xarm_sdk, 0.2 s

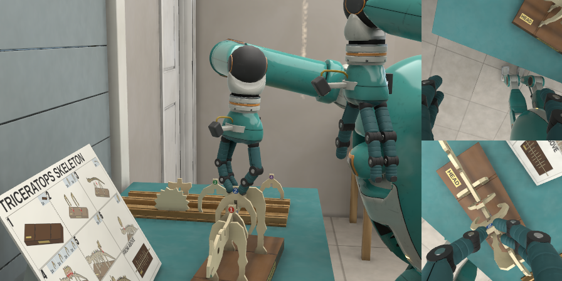R 448 47 201, 6 -4 -100, 58 -81 7, 10, tips 0 -13 146, 12 9 148, -12 19 147. L 312 297 299, -1 -1 -100, 0 -100 1, 126, tips 0 75 145, 12 -74 147, -12 -74 147. Base. Camera 689 1082 485, -18 -97 -18, -98 18 0
right.set_servo_cartesian([447.7, 46.8, 200.7, 176.2, -1.8, 35.7])
right.set_gripper_position(70)
right.move_thumb(0.0, -13.1, 146.3)
right.move_index(11.5, 9.5, 147.6)
right.move_middle(-11.5, 19.3, 146.5)
left.set_servo_cartesian([311.9, 297.1, 299.1, 179.5, 0.4, 0.0])
left.set_gripper_position(850)
left.move_thumb(0.0, 75.1, 145.4)
left.move_index(11.5, -74.1, 146.5)
left.move_middle(-11.5, -74.1, 146.5)
base.move(0.0, 0.0, 0.0)

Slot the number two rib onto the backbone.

right.set_servo_cartesian([447.7, 46.8, 185.8, 176.2, -1.8, 35.7])
right.set_gripper_position(0)
right.move_thumb(0.0, -3.0, 142.2)
right.move_index(11.5, -6.9, 139.9)
right.move_middle(-11.5, 19.2, 146.6)
left.set_servo_cartesian([312.0, 297.0, 299.0, 179.5, 0.4, 0.0])
base.move(-0.1, 0.1, 0.0)
